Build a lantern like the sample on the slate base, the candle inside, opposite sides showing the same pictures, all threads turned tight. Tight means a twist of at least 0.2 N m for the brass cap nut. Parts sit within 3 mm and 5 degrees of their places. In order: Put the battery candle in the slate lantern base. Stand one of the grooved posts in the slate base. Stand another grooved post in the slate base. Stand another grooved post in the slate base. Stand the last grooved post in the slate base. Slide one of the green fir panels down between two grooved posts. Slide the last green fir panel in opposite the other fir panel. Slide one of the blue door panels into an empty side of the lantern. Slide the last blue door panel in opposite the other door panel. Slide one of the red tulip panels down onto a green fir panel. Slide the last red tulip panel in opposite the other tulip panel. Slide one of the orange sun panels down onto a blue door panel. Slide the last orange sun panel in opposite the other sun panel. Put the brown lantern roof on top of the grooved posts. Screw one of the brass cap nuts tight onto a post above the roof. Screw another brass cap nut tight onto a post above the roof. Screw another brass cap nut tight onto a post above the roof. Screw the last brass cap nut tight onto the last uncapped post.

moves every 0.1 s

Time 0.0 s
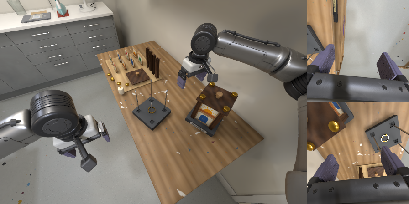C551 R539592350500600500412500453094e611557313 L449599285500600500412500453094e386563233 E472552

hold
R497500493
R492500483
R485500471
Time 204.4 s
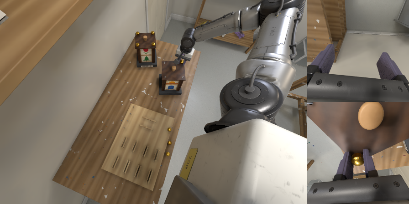C569 R547664383501600500409500542025e603567353 L413647135500600500453500412094e465567082 E438568

R499500500500559500500
R499500500500559500500
R499500500500559500500
R499500500500555500500
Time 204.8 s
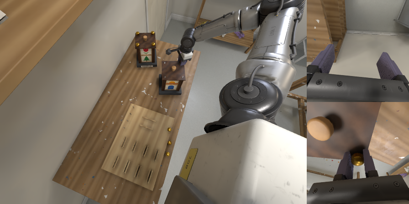C569 R547664383501600500481500598025e603566353 L413647135500600500453500412094e465567082 E438568

R499500500500535500500
R499500500500514500500
hold
hold
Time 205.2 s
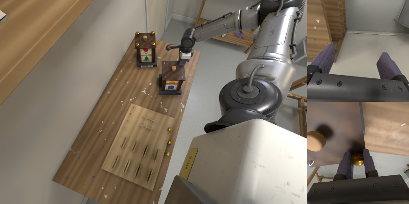C569 R547664383501600500502500600025e603566353 L413647135500600500453500412094e465567082 E438568

R499500500500501500510
R499500500500499500507
R499500500500481500500
R499500500500460500500
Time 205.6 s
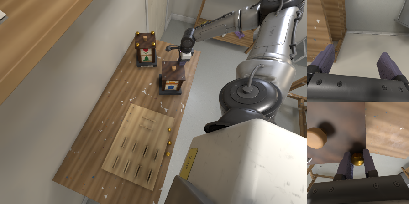C569 R547664383501600500486500599027e603566353 L413647135500600500453500412094e465567082 E438568

R499500500500448500500
R500500500500446500500
R501500500500445500500
R501500500500446500500
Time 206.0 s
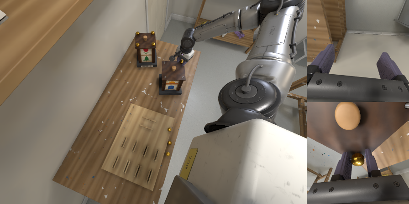C569 R547664383500600500421500561032e603566354 L413647135500600500453500412094e465567082 E438568

R500500500500446500500
R500500500500447500500
R500500500500446500500
R500500500500446500500e501502500
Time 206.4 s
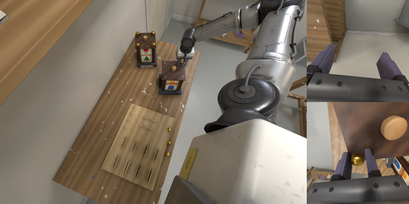C569 R547664383500600500400500499032e602565354 L413647135500600500453500412094e465567082 E438568

R500500500500446500500
R500500500500447500500
R500500500500447500500
R500500500500446500500
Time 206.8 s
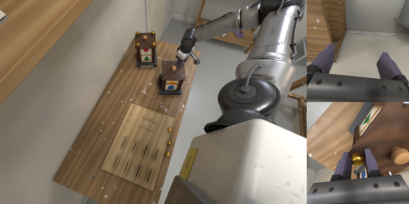C569 R547664383500600500436500423032e603565354 L413647135500600500453500412094e465567082 E438568

R500500500500446500500
R500500500500446500500
R500500500500446499500e501501500
R500500500500446499500
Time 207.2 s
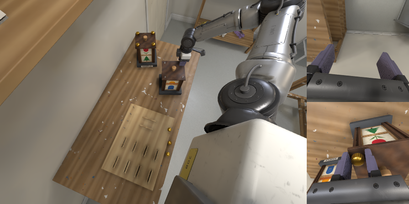C569 R547664383500600500508500400032e602565354 L413647135500600500453500412094e465567082 E438568

R499500500500446500500
R500500500500447500500
R500500500500446501500
R500500500500446500500
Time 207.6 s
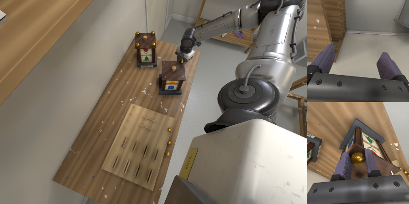C569 R547664383499600500575500434032e602565354 L413647135500600500453500412094e465567082 E438568

R501500500500446500500
R500500500500450500468e501502500
R500500500500466500500
R500500500500488500500
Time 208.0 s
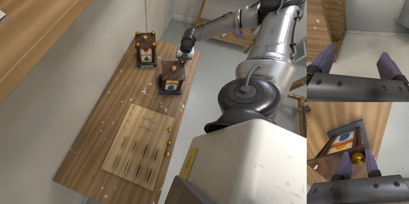C569 R547664383500600500599500486030e602565354 L413647135500600500453500412094e465567082 E438568

R500500500500518500500
R500500500500543500500
R499500501500556500500
R500500500500559500500
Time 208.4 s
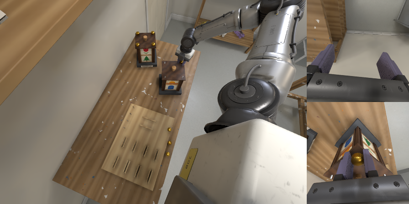C569 R547664383500600500574500433025e602565354 L413647135500600500453500412094e465567082 E438568

R500500500501559500500
R500500500500559500500
R500500500500559500500e502503499
R500500500500558500500
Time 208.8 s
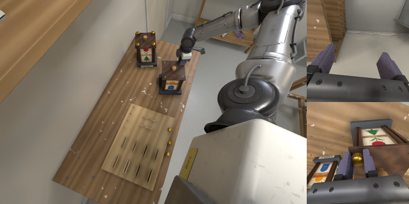C569 R547664383500600500510500400025e602565354 L413647135500600500453500412094e465567082 E438568

R500500500500558500500
R500500500500559500500
R500500500500559500500
R500500500500559500500
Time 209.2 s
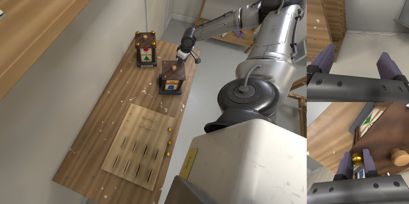C569 R547663383500600500425500434025e602565354 L413646135500600500453500412094e466567082 E438568

R500500500500558500500
R500500500500558500500
R500500499500559500500
R500500499500559500500e502502500
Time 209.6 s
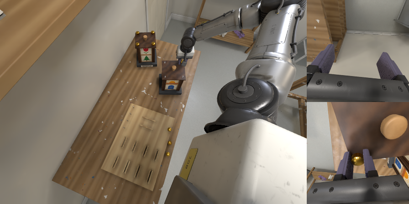C569 R547663383500600500401500511025e602564354 L413646135500600500453500412094e466567082 E438568

R500500499500559500500
R499500499500559500500
R499500499500559500500
R499500499500559500500
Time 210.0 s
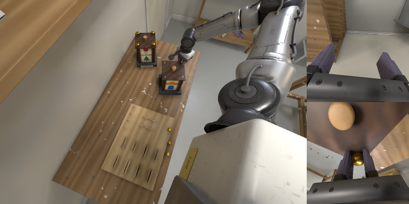C569 R547664383500600500442500581025e602566354 L413647135500600500453500412094e465567082 E438568

R499500500500558500500
R499500500500554500500
R499500500500535500500
R499500500500515500500
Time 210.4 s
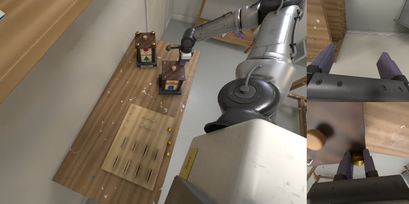C569 R547664383500600500498500600025e602565354 L413647135500600500453500412094e465567082 E438568

hold
hold
R499500500500501500510
R499500500500499500507
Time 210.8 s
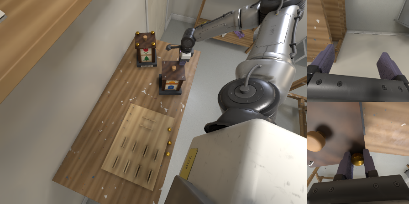C569 R547664383500600500503500600025e602565354 L413647135500600500453500412094e465567082 E438568

R499500500500481500500
R499500500500460500500e502502500
R499500500500448500500
R500500500500446500500
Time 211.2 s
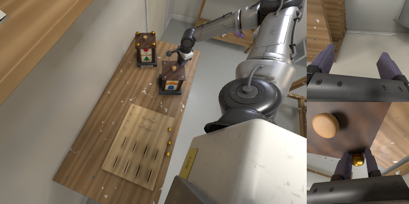C569 R547664383500600500458500591032e603566354 L413647135500600500453500412094e465567082 E438568

R501500500500446500500
R500500500500446500500
R500500500500446500500
R500500500500446500500
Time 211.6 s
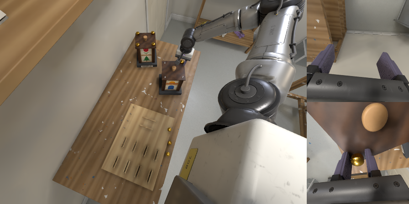C569 R547664383500600500404500527032e602566354 L413647135500600500453500412094e465567082 E438568

R501500500500446500500
R500500500500447500500e502503500
R500500500500447500500
R499500500500446500500
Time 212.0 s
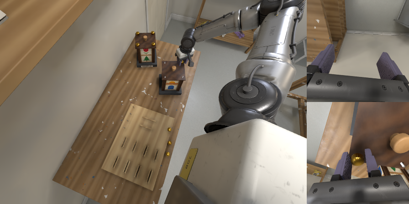C569 R547664383500600500412500453032e603566354 L413647135500600500453500412094e465567082 E438568

R500500500500446500500
R500500500500446500500
R500500500500446500500
R500500500500446500500
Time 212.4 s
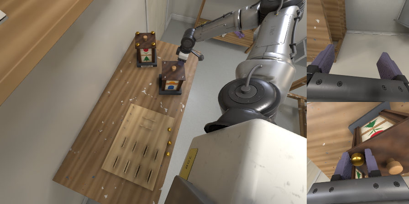C569 R547664383500600500470500405032e602566354 L413647135500600500453500412094e465567082 E438568

R500500500500447500500
R500500500501447500500
R500500501501446500500
R500500500500446500500
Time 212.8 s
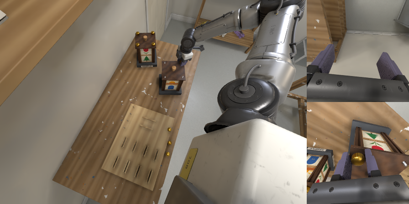C569 R547664383500600501536501407032e602565354 L413647135500600500453500412094e465567082 E438568

R500500500500446500500e501502500
R500500500500446500500
R500500500500446500500
R501500500500450500468
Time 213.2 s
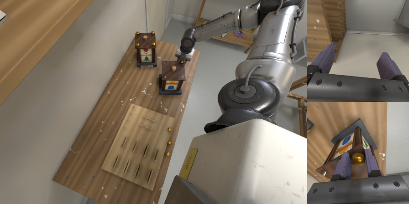C569 R547664383499600500594500467032e602565354 L413647135500600500453500412094e465567082 E438568

R500500500500466500500
R500500500500488500500
R500500500500518500500
R499500500500543500500
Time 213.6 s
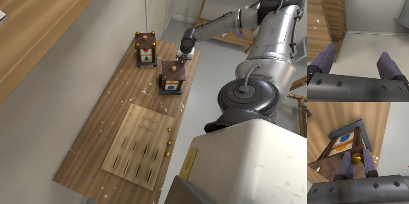C569 R547664383500600500595500469025e602565354 L413647135500600500453500412094e465567082 E438568

R500500500500556500500
R500500500500559500500e501502500
R500500500500559500500
R500500500500559500500
